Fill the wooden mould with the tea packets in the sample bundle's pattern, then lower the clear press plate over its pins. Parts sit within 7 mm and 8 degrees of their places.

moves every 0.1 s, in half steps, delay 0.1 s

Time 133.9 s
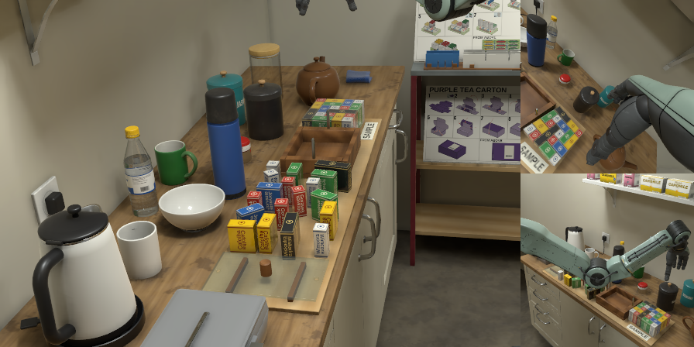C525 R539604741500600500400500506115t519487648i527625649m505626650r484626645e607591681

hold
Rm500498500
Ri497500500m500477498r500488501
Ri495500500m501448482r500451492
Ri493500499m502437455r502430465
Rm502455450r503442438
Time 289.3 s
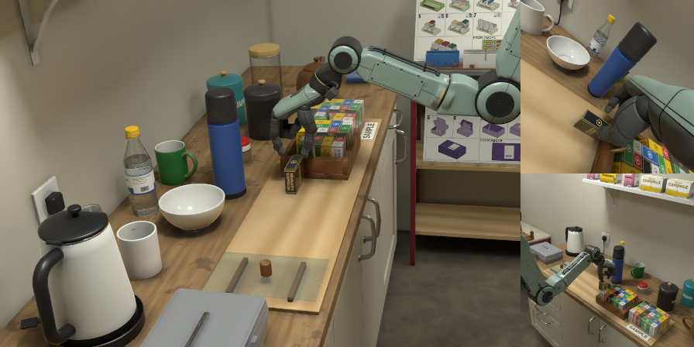C525 R506664640497600501405496529021t519529649i520584651m508553590r487549580e619632616

hold
R500512500
R500526500501502501500
R500530500
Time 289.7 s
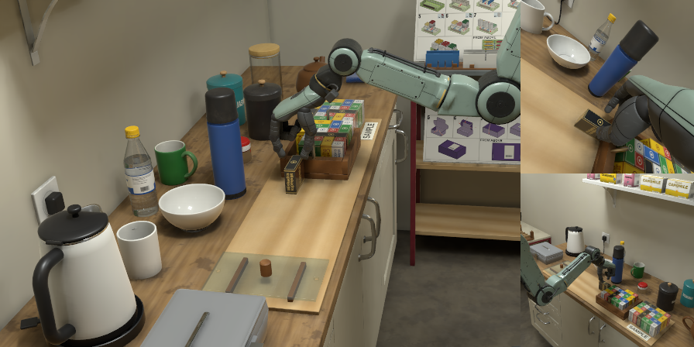C525 R506666640496600501405496530021t519529649i520584651m508553590r487549580e619632616

R500528500t500504500i500496500
R501520501t500507500i500492500
R501510501
R500504500t500506500i501492500
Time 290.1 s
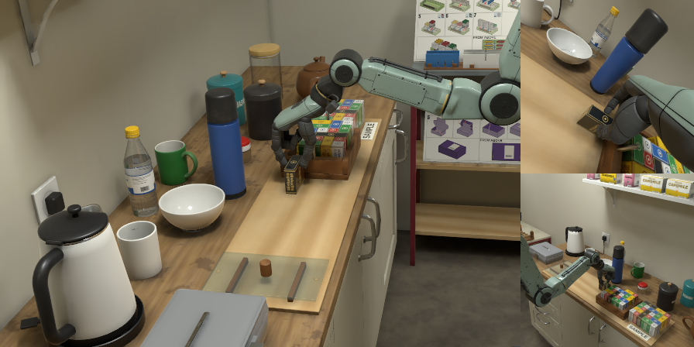C525 R506671640496600502405496530013t519533649i520579651m508553590r487549580e620633615

Rt500501499i501496499
Rt500505499i501493498m500500498r500500499
Rt501508498i501491497m500499496r500500496
Rt501509498
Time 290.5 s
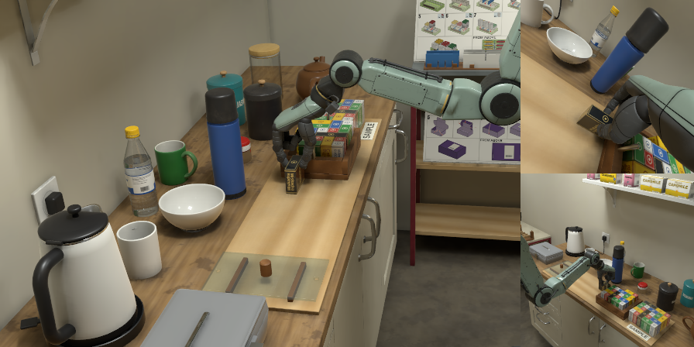C525 R506672640496600502405496530012t519534649i521576650m508553589r487549579e621633615

Rt501510498i501491498m500500496r500500496
R500498500t501509498m500500496r500500497
R500484500m500500496r500500497
R500466500m500500496r500501497
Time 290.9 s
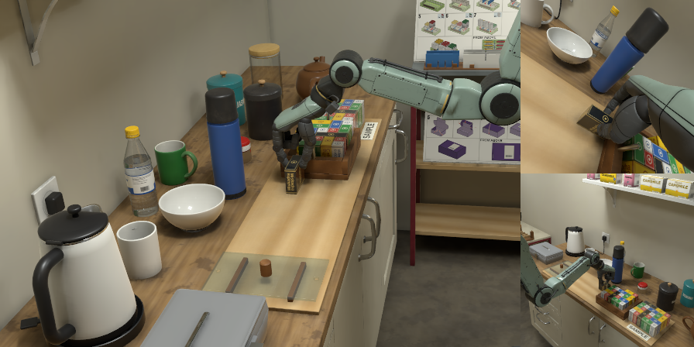C525 R506671640496600502405496530011t519534649i521575651m508552583r487549574e621633615

R500442500
R500420503m500500496r500501497
R502412515
R503418532499498499500m500501497r500501497
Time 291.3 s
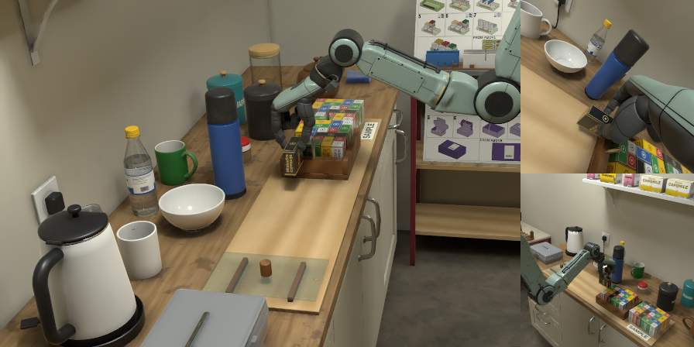C525 R506657641496600502405495530011t519534649i521575651m509552579r487550570e618632616

R504448561
R507476585500498500500
R508494592500498500500
R508500586500498500500
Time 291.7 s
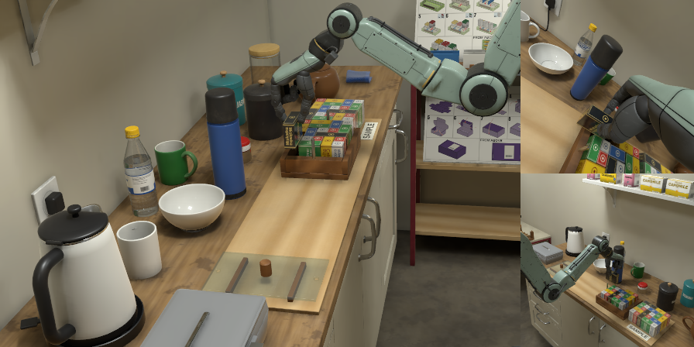C525 R508647656496600501404495529011t519534649i521575651m509554577r486551568e613629621

R506504565
R503506541
R502506518
hold
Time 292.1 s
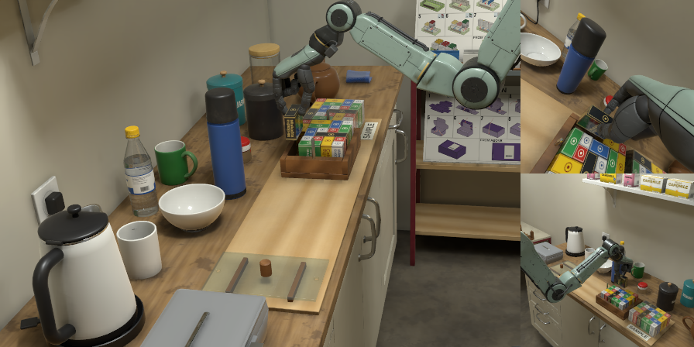C525 R509649668496600501404496528011t519534649i521575651m509554577r486551568e611628628

hold
hold
hold
R500504500
R501510501499500501500
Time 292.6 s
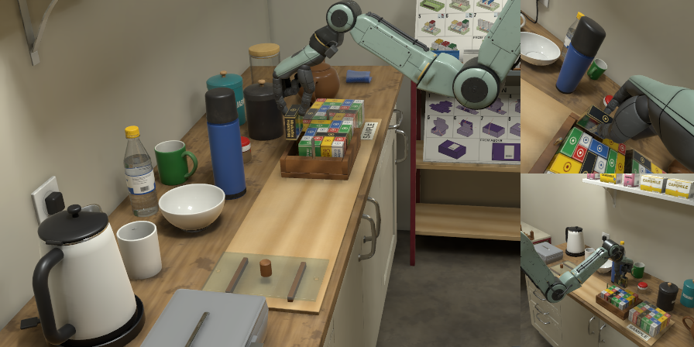C525 R509649668496600501404496528011t519534649i521575651m509554577r486551568e611628628

R503520500
R501528499
R501532501
R503530503
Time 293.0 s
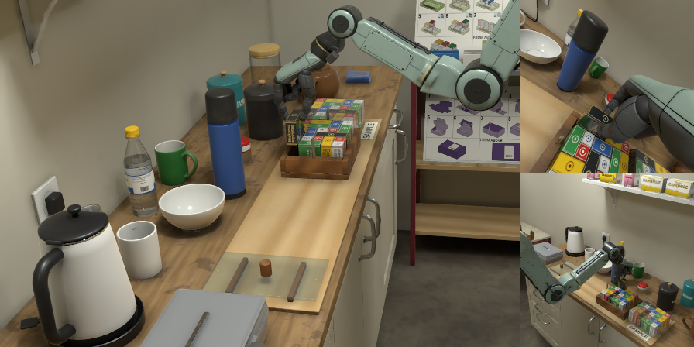C525 R509653668495600501404495528011t519534649i521575651m509554577r486551568e613629627

R504532501
R503532500
R501524501
R500516500t501507498i501494498m500500499r500501499
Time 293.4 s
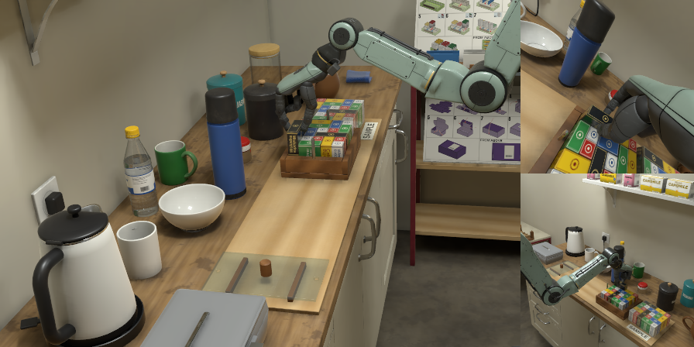C525 R510660669495600501404495528011t519534649i521575651m509554577r486551568e615630626

R500510500t500502500i500498500r500501500
R500506500t500499500i500501500m500500501r500499500
Rm500500501r500499501
Rt500499500
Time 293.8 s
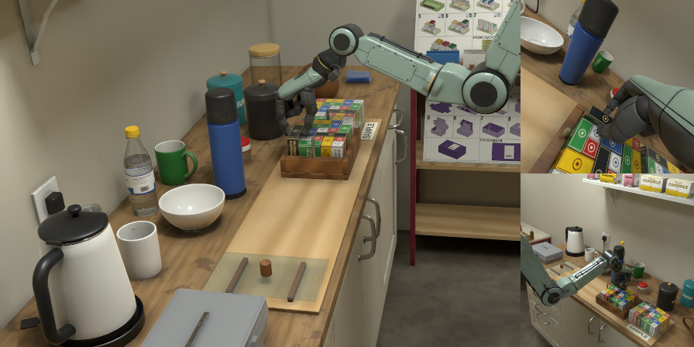C525 R509663669495600501404495528013t519533649i520577651m509553576r486551568e616630626

Rt500499500i500501500
R500500500t500497500i499503500
Rt500494500i499507500m500498504r500499505
Rt500493499i499508499m500497506r500499506
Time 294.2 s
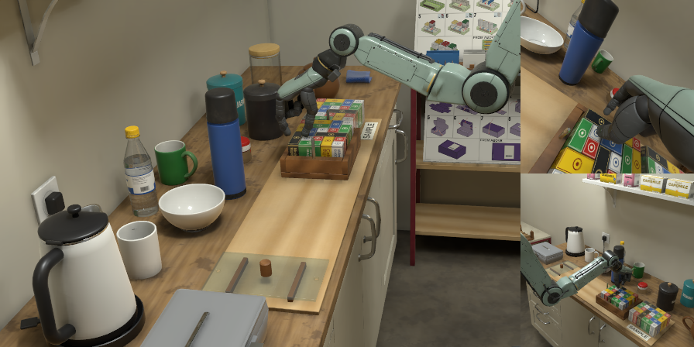C525 R509663669495600501404495528015t519532649i520578651m509554577r486551568e616630626

Rm499500508r500499507
Rt501498500m499501506r500499506
R500496500t501501500i500499500m500501507r500499505
R500482497t501506500i501494500m500500504
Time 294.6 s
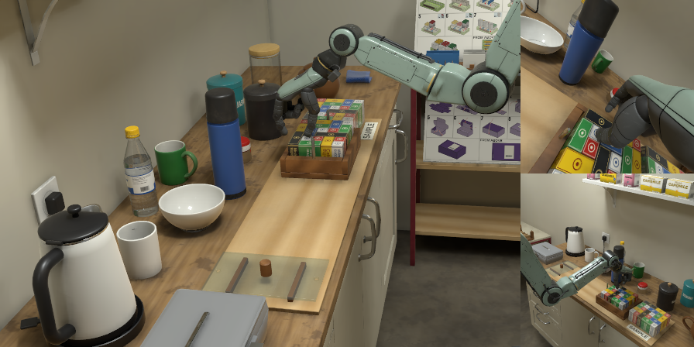C525 R509663669495600501404495528025t519525648i520586650m508552585r487549576e616630626

R498468490500496500500t500502500i500499500
R494464462500490500500t500502500i500498500
R487470431500486500500i499501500
R485482410500484500500
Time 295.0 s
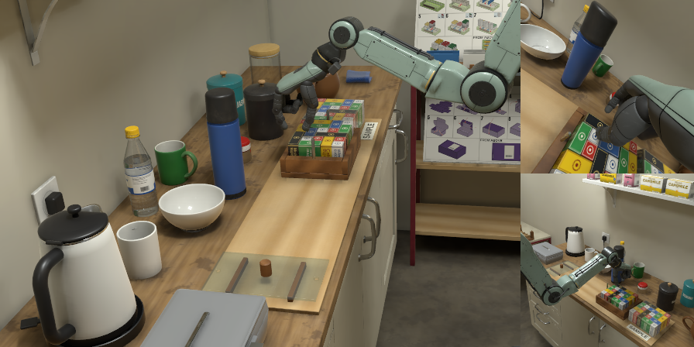C525 R509657665495600501403495525020t520528648i520584650m508552589r487548579e615630625

R483494400500482500500
R483500397499482499500
R484502399499482499500
R483502400499482499500
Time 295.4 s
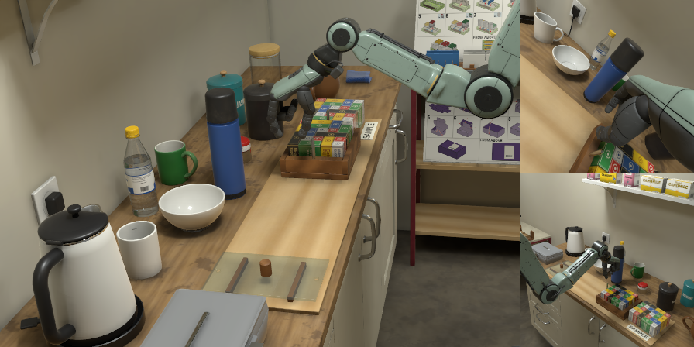C525 R505655644495600501401495512020t520529648i520584650m508552589r487548579e615630620

R481500399499482499500
R483498397499482501500
R483500397499482501500
R484500399500482500500
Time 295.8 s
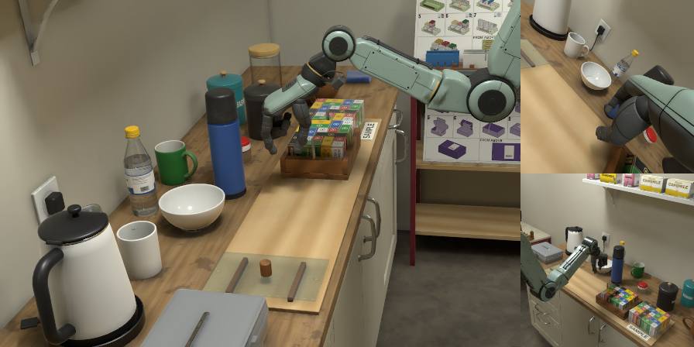C525 R501655621495600500400495498020t520529648i520584650m508552589r487548579e613630614

R483500400499482499500
R481500399497482500500
R481500399499482501500
R483500400499482501500
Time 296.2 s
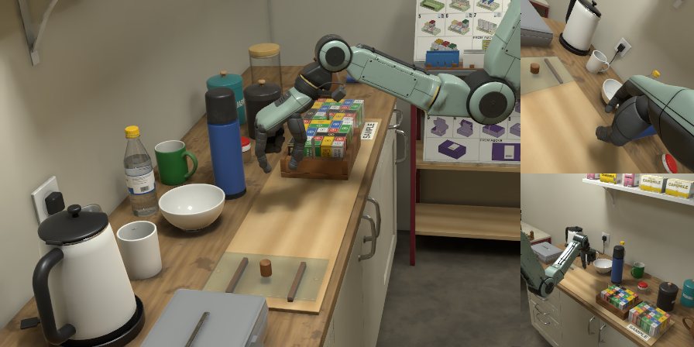C525 R498655601496600500401496486020t520529648i520584650m508552589r487548579e609629608

R483498397499482501500
R483498397500482500500
R483500397499482499500
R483500400497482500500
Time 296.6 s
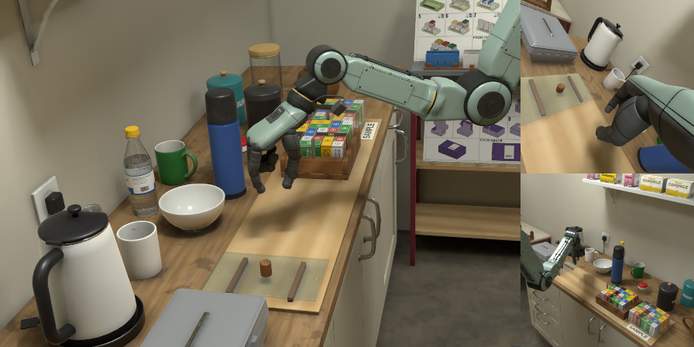C525 R494655575496600500404496471020t520529648i520584650m508552589r487548579e604626601

R483500400499482501500
R483504400499482501500
R481514405499482501500
R485538424499482501500
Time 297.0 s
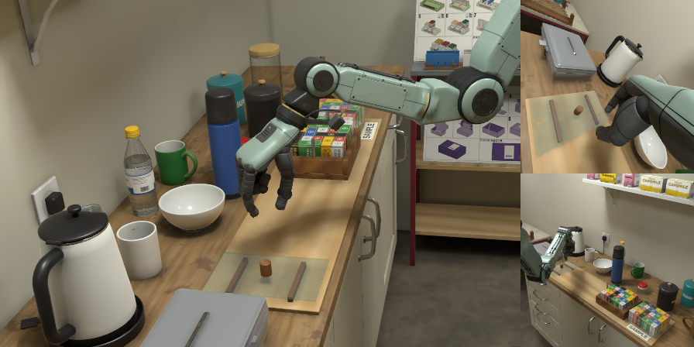C525 R490656553497600499409496458020t520529648i520584650m508552589r487548579e597621593

R490558445499484501500
R496558472
R498544496499498501500
R502524504
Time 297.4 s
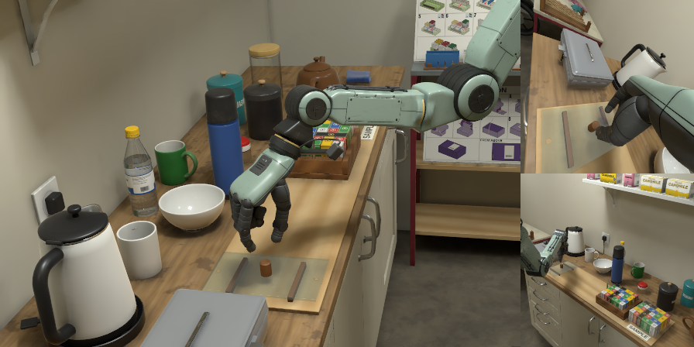C525 R487666539497600499415497448020t520529648i520584650m508552589r487548579e594618588

hold
hold
R499500501
R499502501
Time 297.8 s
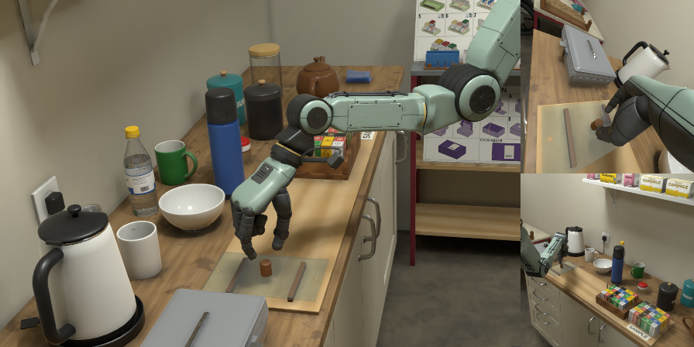C525 R488669540496600498415496448020t520529648i520584650m508552589r487548579e594619589

R499516501
R497530500
R497536500
R500534500i500498500
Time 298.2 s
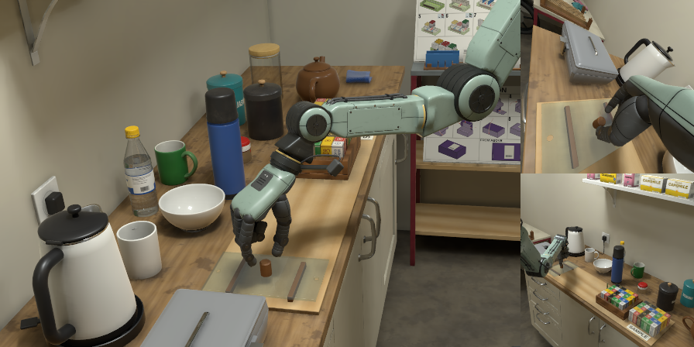C525 R487674540497600498415496448020t520529648i520584650m508552589r487548579e594618589

R501526501t500504500i501495500
R501514501
R500504500t499504500i500495500
Rt499503500i500495500
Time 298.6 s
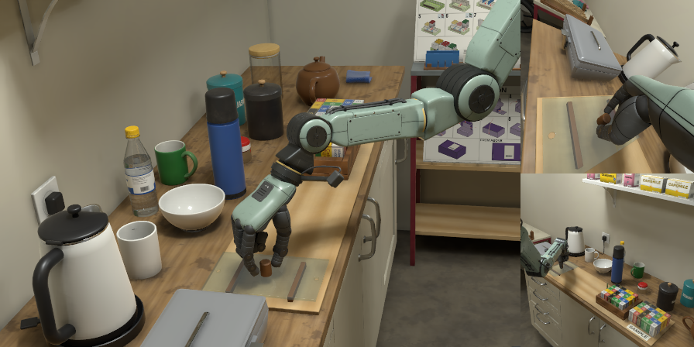C525 R487678540497600498415496448014t520532648i521580650m508552589r487548579e594618589

Rt499503500i500495500
Rt500503500i501495500
Rt500504500i500495500
Rt500499500i500497500
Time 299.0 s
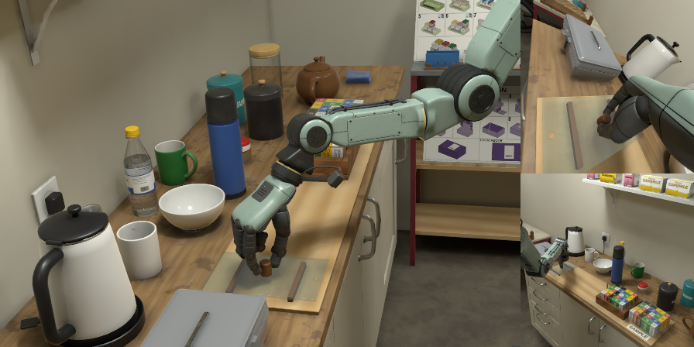C525 R487678540496600498415496448008t519535649i521574651m508552589r487548579e594618589

Rt501504499i501494498
Rt501510497i502489496m500500497r500500497
R500498500t502516496i503486495m500500496r500500496
R500486500i502487496
R500470500i502486496m500500496r500500497
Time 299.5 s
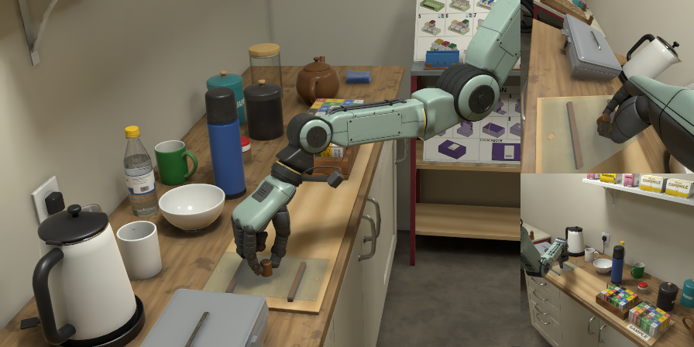C525 R487678540497600498415496448007t519536648i522572650m508552587r487548577e594618589

R500448500m500500496r500500497
R501430501m500500496r500500497
R500414503i502486495m500500496r500501497
R502410510499504499500m500500496r500501497
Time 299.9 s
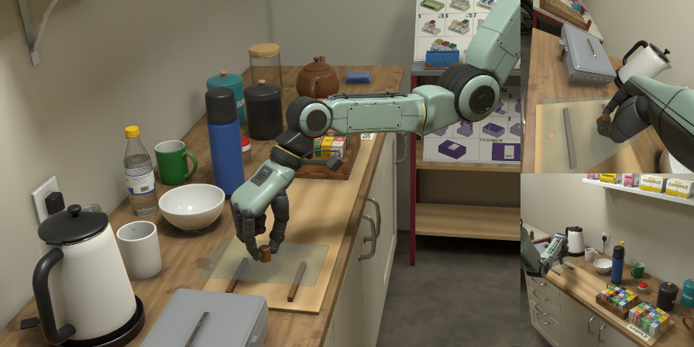C525 R487668540496600498415496448006t520537648i522572650m508552582r487548573e594619589

R510430539499516499500
R520458570501526499500m500501497r500501497
R525480588501530499500
R528490594500532500500
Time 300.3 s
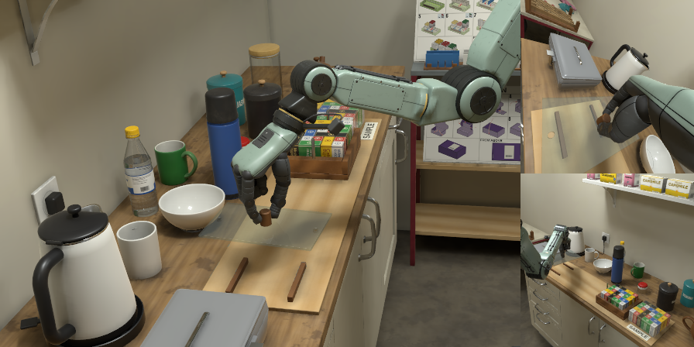C525 R489653548496600498409495458007t520537648i521572650m508553578r487550570e596621591

R528498594501532499500m500501499r500502499
R527500595501530499500
R526500594501530499500
R528500594501532499500
